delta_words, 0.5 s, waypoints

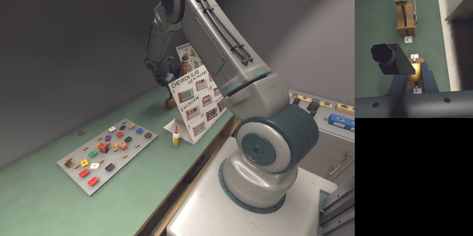R -31 434 818, 32 85 42, 79 0 -61, 22. Base. Camera 562, 1 62 78, 100 -1 0

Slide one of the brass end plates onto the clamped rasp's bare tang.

R right 0 open 10 B500500500
